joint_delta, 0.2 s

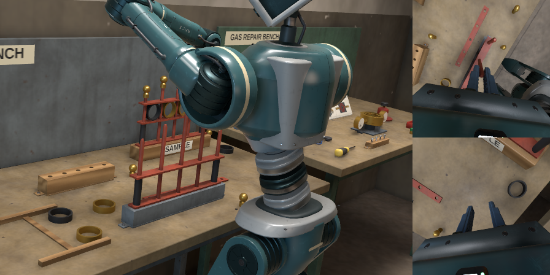R joints 68 68 -77 71 -84 70 -45, 511 -477 153, 18 18 -97, 70 -71 0, 34. L joints 118 7 -105 110 -71 60 23, 327 -82 300, 5 -20 -98, -96 -27 0, 11. Torso joints 434. Base. Camera -728 1134 700, 62 -73 -29, -73 -67 12

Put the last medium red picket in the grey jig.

R500500500501500500500500 L496498495502493494504489 B500500500
